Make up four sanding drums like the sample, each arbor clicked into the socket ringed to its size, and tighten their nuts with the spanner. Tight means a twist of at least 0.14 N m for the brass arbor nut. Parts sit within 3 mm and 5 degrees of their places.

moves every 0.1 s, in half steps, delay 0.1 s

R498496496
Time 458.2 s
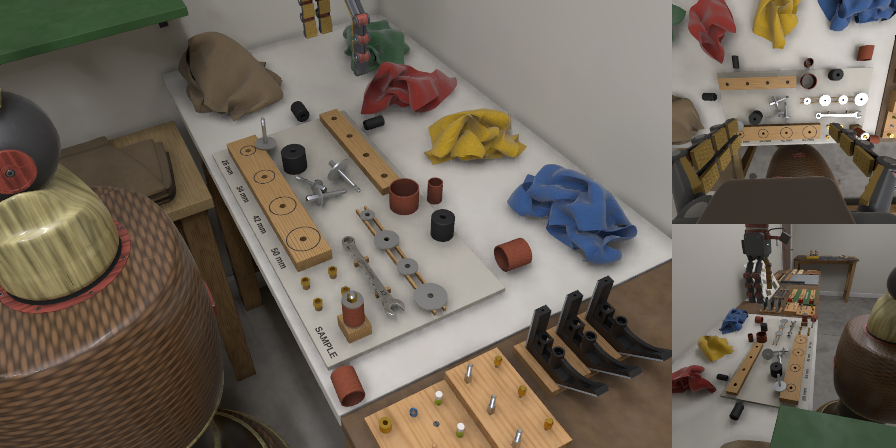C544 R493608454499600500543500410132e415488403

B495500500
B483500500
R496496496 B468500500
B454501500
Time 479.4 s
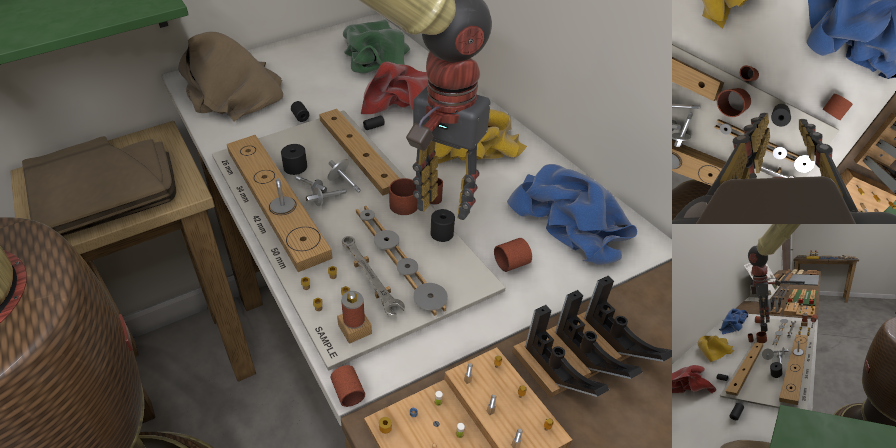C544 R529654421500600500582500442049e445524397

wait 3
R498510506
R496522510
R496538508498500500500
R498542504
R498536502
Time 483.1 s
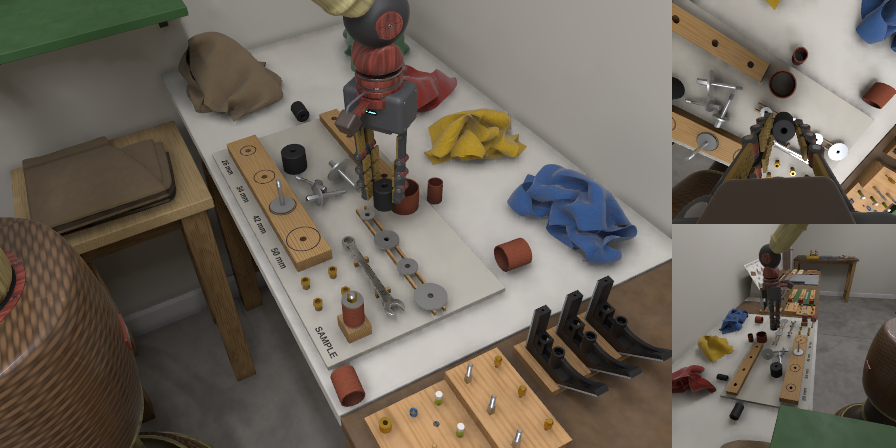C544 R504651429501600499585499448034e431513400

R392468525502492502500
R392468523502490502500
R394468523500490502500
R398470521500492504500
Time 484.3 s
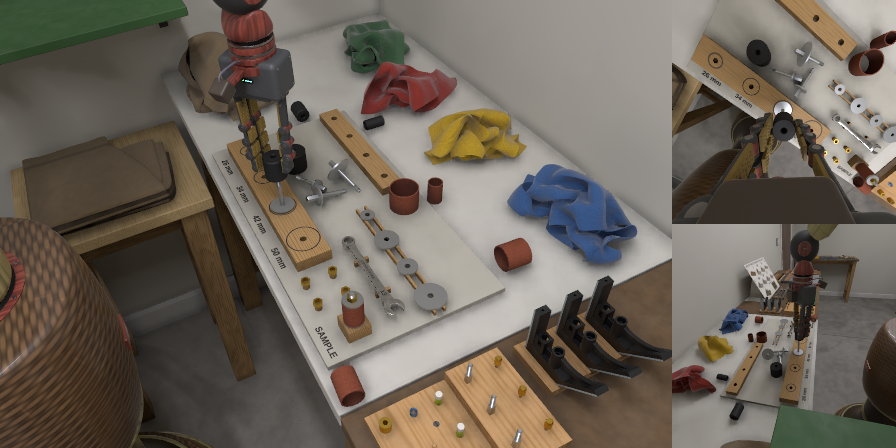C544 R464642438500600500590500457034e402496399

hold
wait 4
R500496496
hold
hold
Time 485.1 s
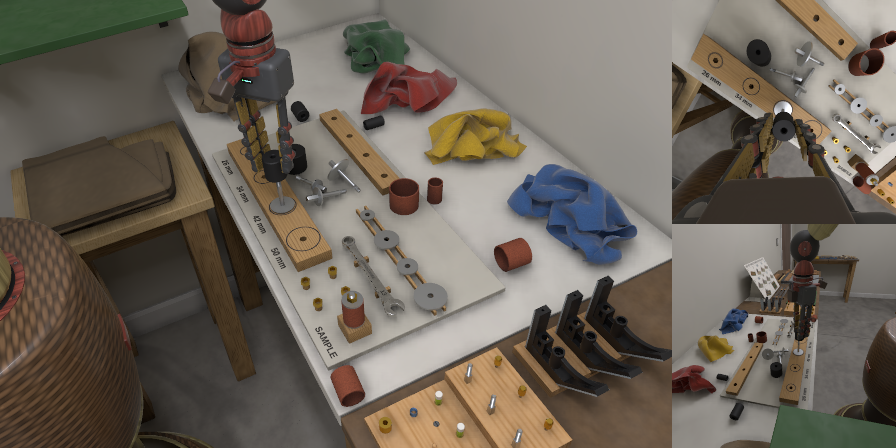C544 R464642438500600500590500457034e402496399

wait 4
R500504502
R498510504498500502500
R498512504
R500512502
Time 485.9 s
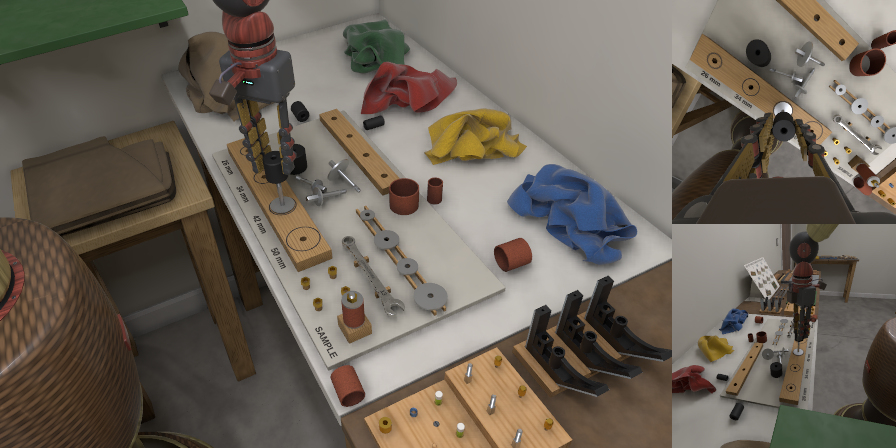C544 R464644439499600499590500457034e404498401

R500510500
R498508498
hold
hold
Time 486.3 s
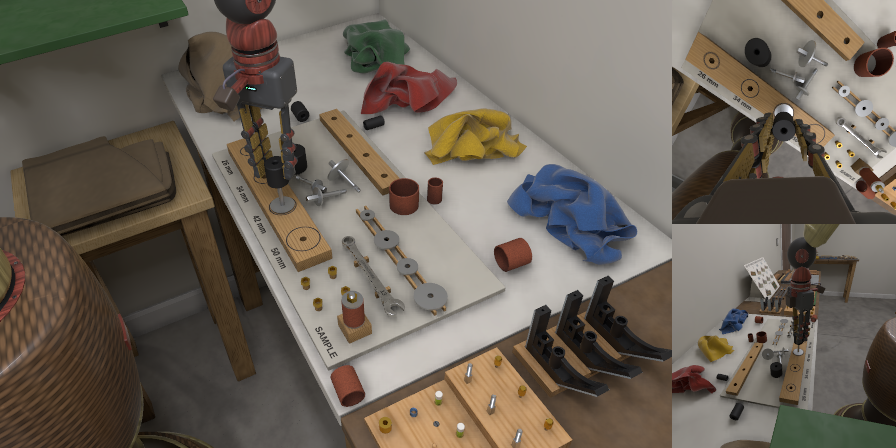C544 R464646440499600499590500457034e405498402

hold
R500506498
R500516496
R498530496
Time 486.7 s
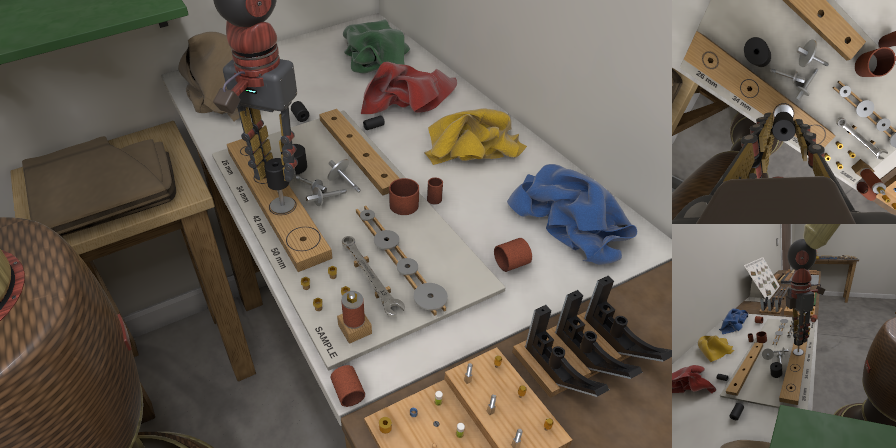C544 R464648439499600499590500457034e406499403

R500534498
R500536498
R498532498
R498522498
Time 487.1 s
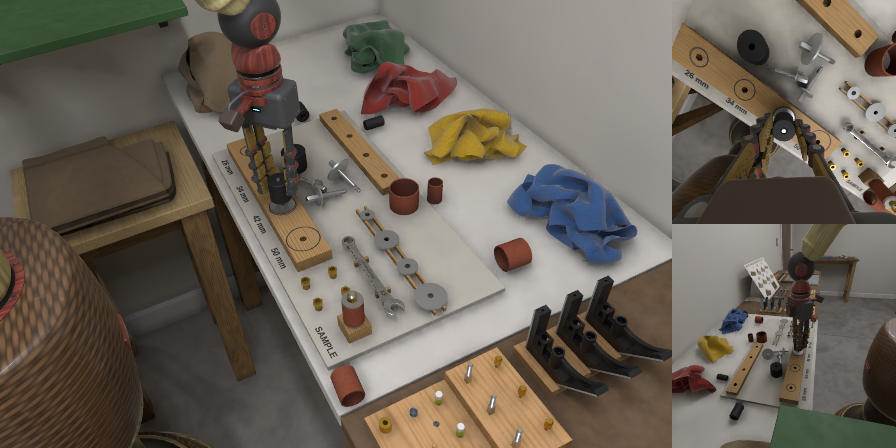C544 R464656439499600499590500457034e410502405

R500512498
R500504498
R500500498502500500511
hold
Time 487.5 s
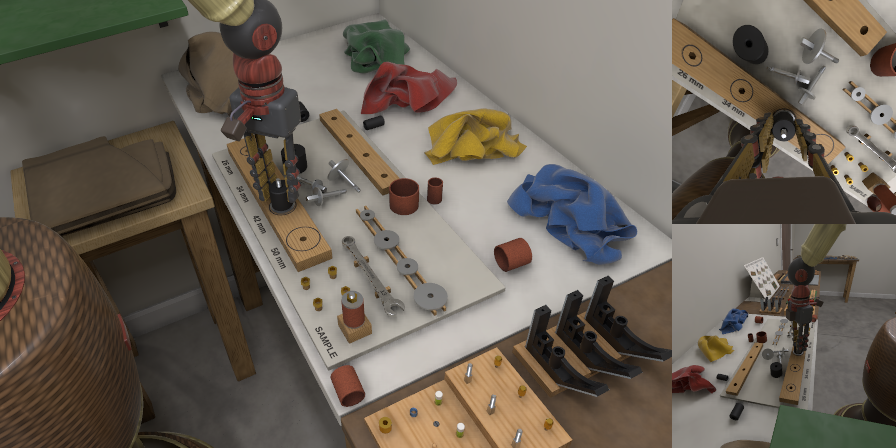C544 R464658439499600499590501457034e412504406

hold
hold
hold
hold
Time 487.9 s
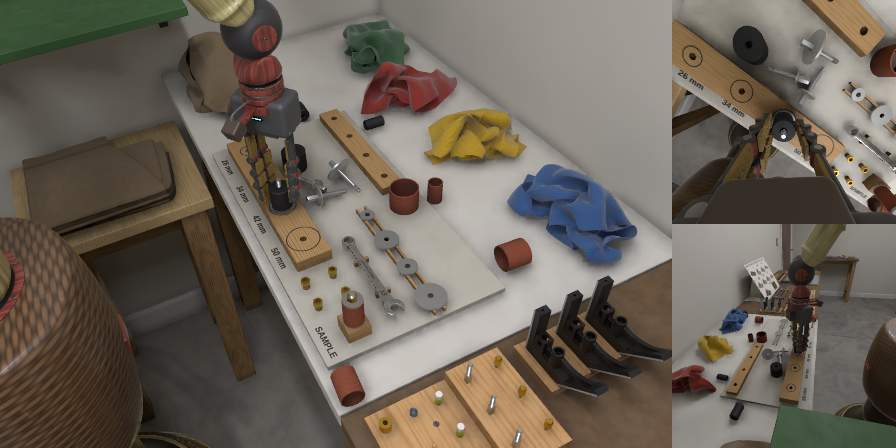C544 R464659440499600500590501457044e412504406

hold
hold
hold
hold
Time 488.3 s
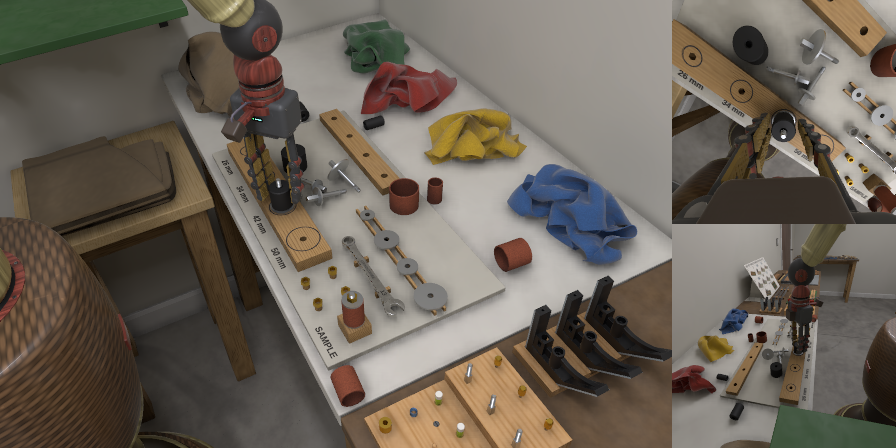C544 R464658439499600500590501457045e412504406

R498486498
R498468498
R498440498
R504424494502500500500
R532436482512506502500
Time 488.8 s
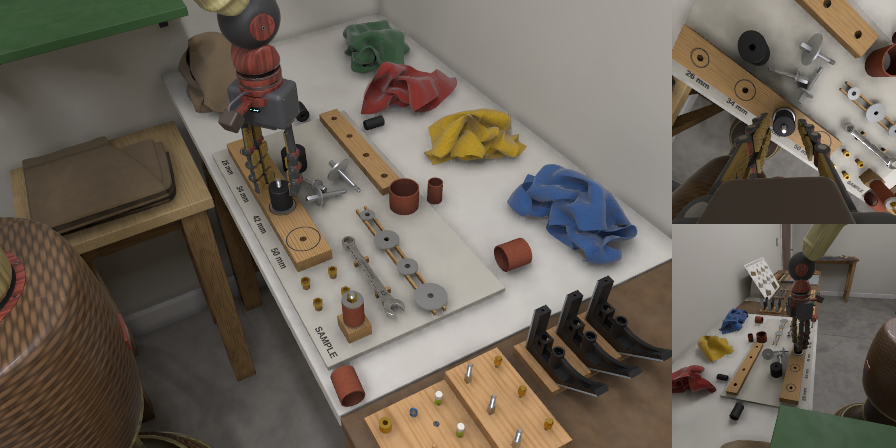C544 R464650440499600500590501457045e406499402

R564466468524512502500e528494464
R590494460534516500500
R598508457536518494509
R598512455534522488500
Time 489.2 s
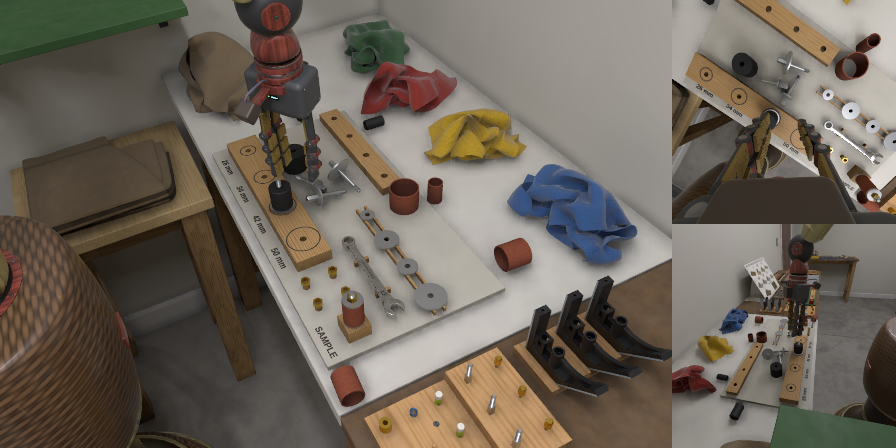C544 R476644435499599515587509451045e411499395

R596510455530524484500
R596510453526526482500
R598512453522530480500
R600512453516532478500
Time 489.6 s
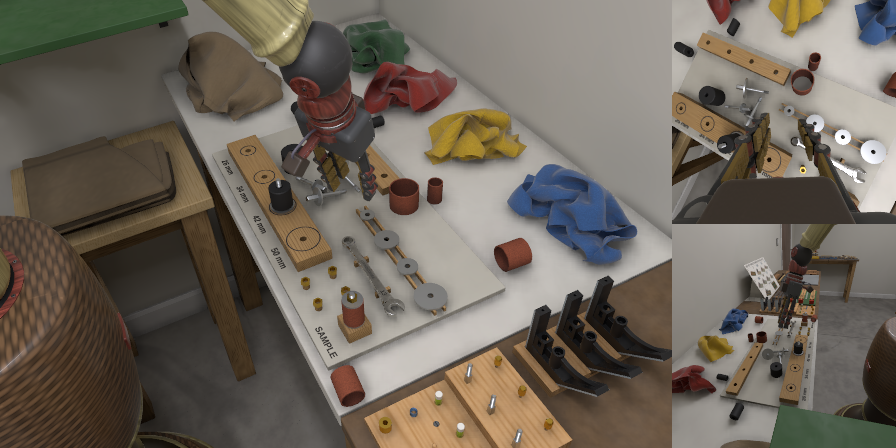C544 R497647425512592536579514440047e420504386

R600512455512532476500
R598510455506534478500
R598510455502536480500e532538494
R598510455500538482500e536538500
